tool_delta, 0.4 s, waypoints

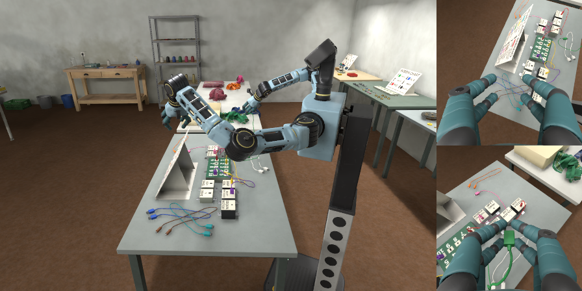R 176 541 1678, -43 77 47, 74 0 67, 5, tips 19 -11 131, 19 11 131, -19 15 132, -19 -15 132. L -185 384 1042, -16 83 53, 96 0 30, 40, tips 19 28 131, 19 -28 131, -19 -28 131, -19 28 131. Base. Camera 888, -1 43 90, 100 2 0

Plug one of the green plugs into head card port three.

R500500500500500500501t500500499i500500500m500461476r500539475 L500500500i500500500m500500500r500500500 B500500500
